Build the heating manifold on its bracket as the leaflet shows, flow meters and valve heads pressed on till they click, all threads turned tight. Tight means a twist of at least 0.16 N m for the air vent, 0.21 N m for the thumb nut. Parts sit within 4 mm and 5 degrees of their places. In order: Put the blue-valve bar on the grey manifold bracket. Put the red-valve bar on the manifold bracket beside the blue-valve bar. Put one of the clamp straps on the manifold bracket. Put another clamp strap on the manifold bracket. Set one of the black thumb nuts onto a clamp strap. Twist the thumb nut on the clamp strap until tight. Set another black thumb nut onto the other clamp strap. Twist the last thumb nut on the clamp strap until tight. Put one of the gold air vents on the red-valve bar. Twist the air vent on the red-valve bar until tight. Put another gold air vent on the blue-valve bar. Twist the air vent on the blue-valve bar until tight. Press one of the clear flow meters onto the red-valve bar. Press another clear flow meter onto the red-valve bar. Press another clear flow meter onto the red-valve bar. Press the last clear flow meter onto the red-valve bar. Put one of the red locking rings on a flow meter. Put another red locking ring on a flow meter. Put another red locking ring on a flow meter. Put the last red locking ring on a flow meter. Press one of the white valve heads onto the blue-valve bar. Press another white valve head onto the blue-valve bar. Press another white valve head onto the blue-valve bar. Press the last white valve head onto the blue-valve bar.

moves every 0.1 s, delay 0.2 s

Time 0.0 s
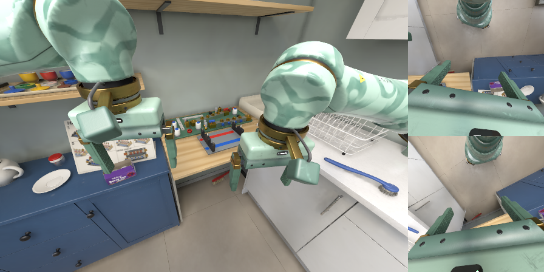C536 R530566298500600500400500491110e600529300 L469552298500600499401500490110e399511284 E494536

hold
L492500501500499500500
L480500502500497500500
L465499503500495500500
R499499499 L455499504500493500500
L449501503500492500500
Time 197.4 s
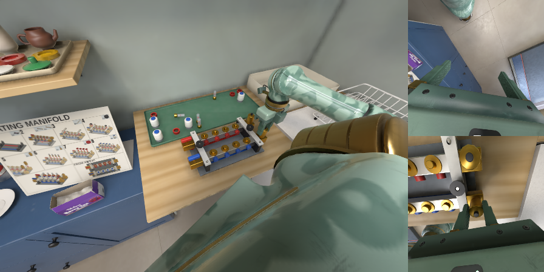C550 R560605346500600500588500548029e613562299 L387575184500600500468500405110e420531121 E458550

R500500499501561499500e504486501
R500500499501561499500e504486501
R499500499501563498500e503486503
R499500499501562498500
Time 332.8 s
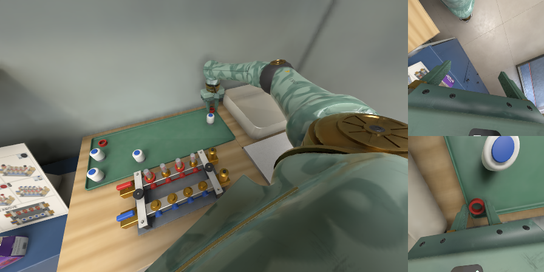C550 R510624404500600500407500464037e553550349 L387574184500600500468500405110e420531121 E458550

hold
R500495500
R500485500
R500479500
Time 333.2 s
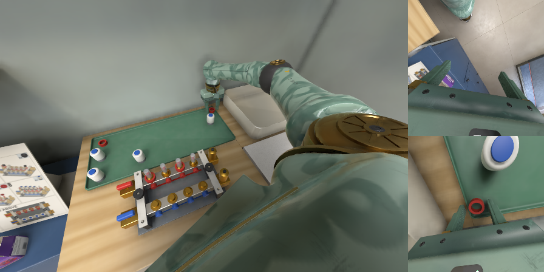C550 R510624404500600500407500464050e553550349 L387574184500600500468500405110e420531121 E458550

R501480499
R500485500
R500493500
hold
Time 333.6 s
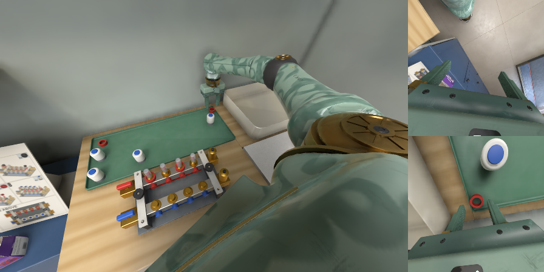C550 R510616404500600500407500464050e555547349 L387575184500600500468500405110e420531121 E458550

hold
hold
R500508499
R500517499
R500521499
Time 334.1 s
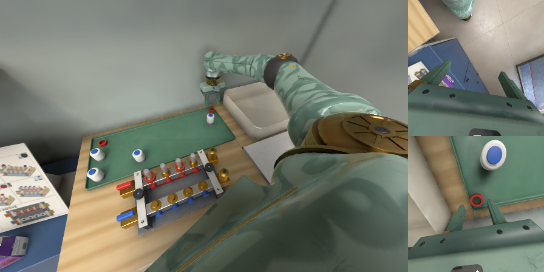C550 R510615404500600500407500464050e555546349 L387574184500600500468500405110e420531121 E458550

R500518499
R500511499
hold
hold
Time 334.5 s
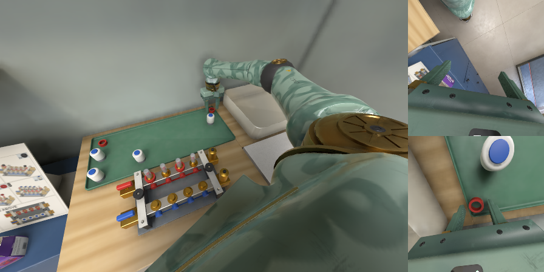C550 R510623404500600499407500464050e553550349 L387574184500600500468500405110e420531121 E458550

R500499500500501500497
hold
R500500500500500500497
hold
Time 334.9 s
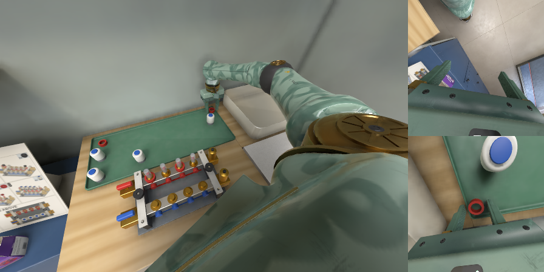C550 R510624404500600500407500464047e553550349 L387574184500600500468500405110e420531121 E458550

R500500500501500500497
hold
R500499500500500500497
hold
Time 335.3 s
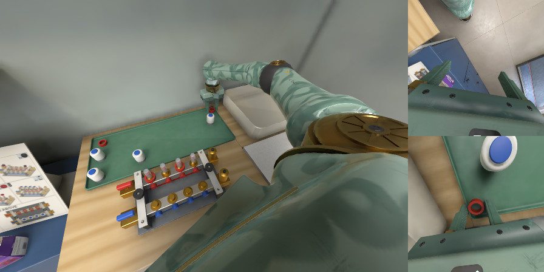C550 R510624404500600500407500464041e553550349 L387574184500600500468500405110e420531121 E458550

R500499500500500500497
hold
hold
hold
hold
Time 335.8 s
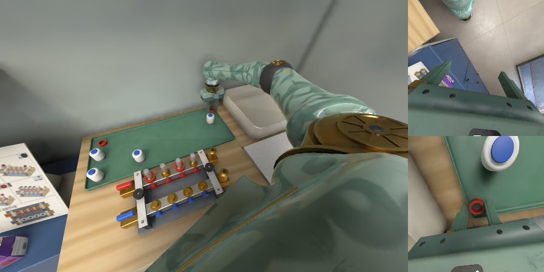C550 R510624404500600500407500464037e553550349 L387574184500600500468500405110e420531121 E458550

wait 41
R500499499500500500513
hold
hold
hold
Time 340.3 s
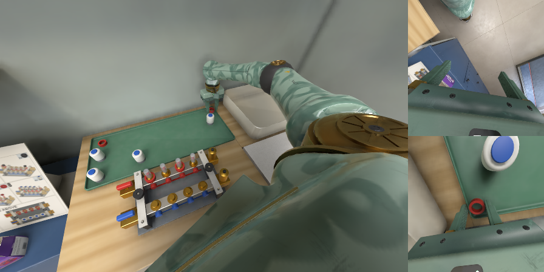C550 R510624404500600500407500464050e553550349 L387574184500600500468500405110e420531121 E458550

R500497500
R500489500
R500481500
R501479500
R500483500
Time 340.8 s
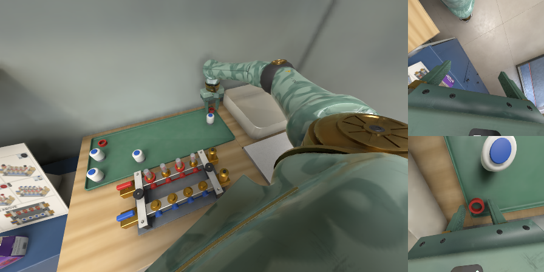C550 R510622404500600500407500464050e554549349 L387574184500600500468500405110e420531121 E458550

R500490500
hold
hold
R500509500
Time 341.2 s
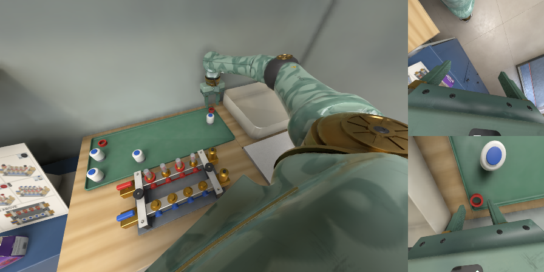C550 R510615404500600500407500464050e555546349 L387575184500600500468500405110e420531121 E458550

R499518499
R499522499e494506500
R499518500
R501511500
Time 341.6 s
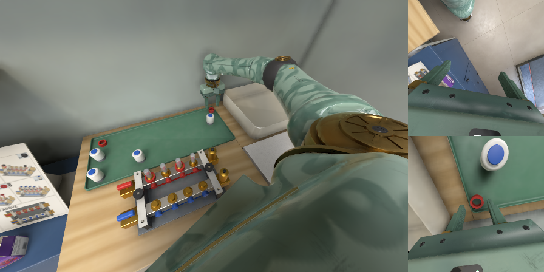C550 R510619404500600500407500464050e554548349 L387574184500600500468500405110e420531121 E458550

hold
hold
R500499500500500500497
hold
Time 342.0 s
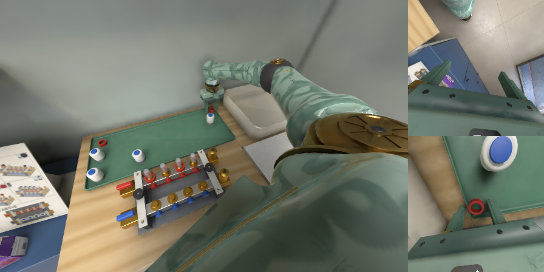C550 R510624404500600500407500464050e553549349 L387574184500600500468500405110e420531121 E458550

R500499500500500500497
hold
R500500500500500500497
hold
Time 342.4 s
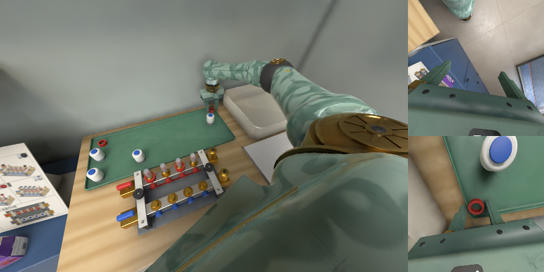C550 R510623404500600500407500464044e553549349 L387574184500600500468500405110e420531121 E458550

R500500499500500500497
hold
R500499499500500500497
hold
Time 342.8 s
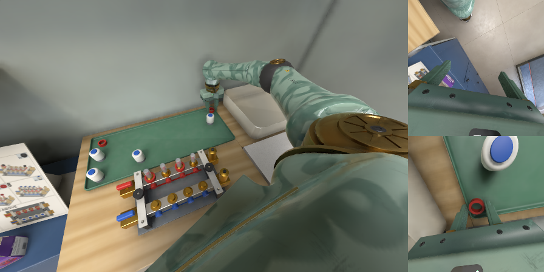C550 R510624404500600500407500464038e553549349 L387574184500600500468500405110e420531121 E458550

hold
hold
hold
hold
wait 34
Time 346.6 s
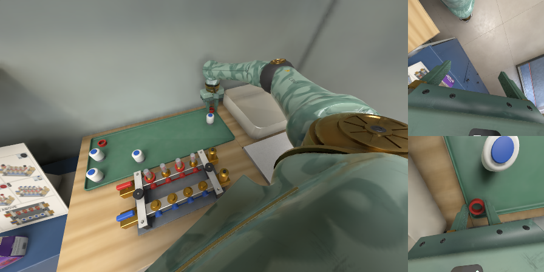C550 R510624404500600500407500464037e553549349 L387574184500600500468500405110e420531121 E458550

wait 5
R500499500500501500513
hold
hold
R500500500500500500500
hold
R500494500
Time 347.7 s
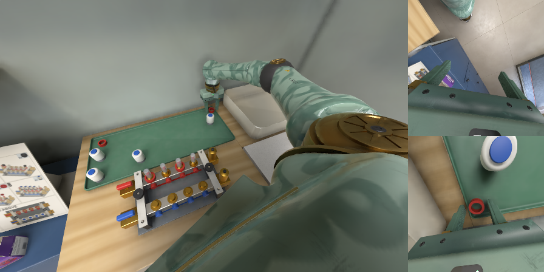C550 R510623404500600500407500464050e553549349 L387574184500600500468500405110e420531121 E458550

R500485500
R501479500
R501479500
R500485500
hold
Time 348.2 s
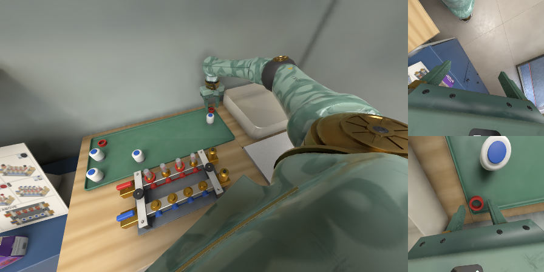C550 R510618404500600500407500464050e554547349 L387574184500600500468500405110e420531121 E458550

hold
hold
hold
R501499499500500500460
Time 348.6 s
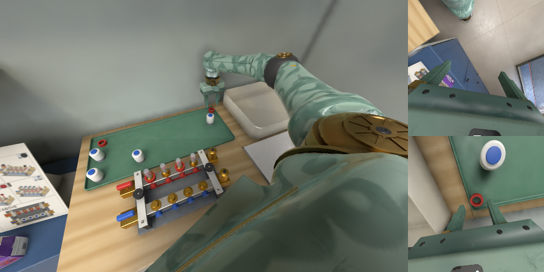C550 R510615404500600500407500464050e555546349 L387574184500600500468500405110e420531121 E458550

R500499499500500500460
R500500500500500500460
R500500500500500500484
hold
hold
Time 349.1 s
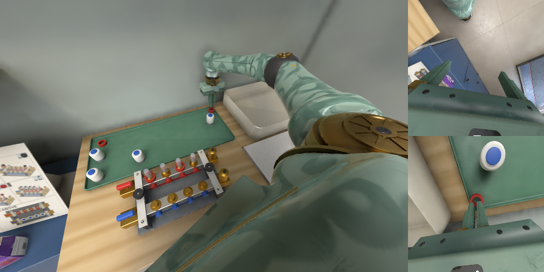C550 R510615404500600500407500464005e555546349 L387574184500600500468500405110e420531121 E458550

R500500500
R499504499
R498508497
R497511497
R498511498
